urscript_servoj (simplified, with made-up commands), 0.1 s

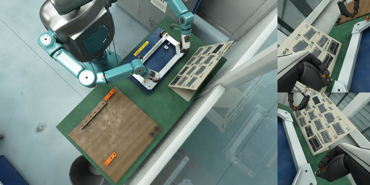R joints 92 4 -86 68 60 -61 40, 605 72 140, 1 0 -100, 87 50 1, 5, tips 15 35 125, 21 55 125, 4 56 126. L joints 93 59 -88 76 98 -52 -18, 606 373 139, 0 0 -100, -86 50 1, 5, tips 15 -35 124, 21 -54 125, 4 -55 126. Torso joints 286. Base. Camera 765 -246 1201, -15 17 -97, 73 68 0
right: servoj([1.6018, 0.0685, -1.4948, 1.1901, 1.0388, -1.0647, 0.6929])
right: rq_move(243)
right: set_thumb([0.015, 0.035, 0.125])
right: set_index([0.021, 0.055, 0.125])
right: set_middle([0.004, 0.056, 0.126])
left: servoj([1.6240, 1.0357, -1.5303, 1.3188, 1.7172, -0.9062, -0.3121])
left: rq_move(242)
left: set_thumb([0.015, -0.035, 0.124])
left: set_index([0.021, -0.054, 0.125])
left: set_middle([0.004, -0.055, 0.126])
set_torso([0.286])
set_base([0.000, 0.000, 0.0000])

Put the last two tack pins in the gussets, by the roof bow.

right: servoj([1.5998, 0.0772, -1.4933, 1.1977, 1.0385, -1.0605, 0.6931])
right: rq_move(255)
right: set_thumb([0.014, 0.041, 0.123])
right: set_index([0.021, 0.053, 0.124])
right: set_middle([0.004, 0.051, 0.124])
left: servoj([1.6280, 1.0312, -1.5329, 1.3212, 1.7094, -0.9090, -0.3023])
left: rq_move(255)
left: set_thumb([0.015, -0.040, 0.122])
left: set_index([0.021, -0.051, 0.124])
left: set_middle([0.004, -0.051, 0.125])
set_base([0.001, 0.013, 0.0292])
